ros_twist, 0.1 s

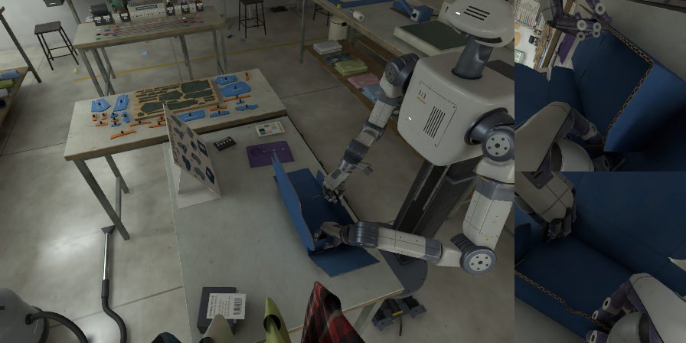R 369 -47 836, -7 21 -98, 100 4 -6, 0, tips 16 36 122, 21 48 125, 3 48 124, -12 47 121, -28 49 109. L 496 113 818, 39 0 -92, 0 100 0, 0, tips 15 -40 123, 21 -51 125, 8 -51 124, -13 -50 121, -27 -49 109. Base. Camera 877 607 1799, -19 -68 -71, -95 31 -4

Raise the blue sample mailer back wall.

right_twist: {linear: {x: 0.091, y: -0.006, z: 0.005}, angular: {x: 0.00, y: 0.00, z: 0.00}}
right_gripper: {position: 0.000}
right_thumb: {thumb_x: 0.000, thumb_y: 0.000, thumb_z: 0.000}
right_index: {index_x: 0.000, index_y: 0.000, index_z: 0.000}
right_middle: {middle_x: 0.000, middle_y: 0.000, middle_z: 0.000}
right_ring: {ring_x: 0.000, ring_y: 0.000, ring_z: 0.000}
right_little: {little_x: 0.000, little_y: 0.000, little_z: 0.000}
left_twist: {linear: {x: 0.084, y: 0.004, z: -0.009}, angular: {x: 0.01, y: 0.01, z: 0.06}}
left_gripper: {position: 0.000}
left_thumb: {thumb_x: 0.000, thumb_y: 0.000, thumb_z: 0.000}
left_index: {index_x: 0.000, index_y: 0.000, index_z: 0.000}
left_middle: {middle_x: 0.000, middle_y: 0.000, middle_z: 0.000}
left_ring: {ring_x: 0.000, ring_y: 0.000, ring_z: 0.000}
left_little: {little_x: 0.000, little_y: 0.000, little_z: 0.000}
cmd_vel: {linear: {x: 0.000, y: 0.000}, angular: {z: 0.00}}
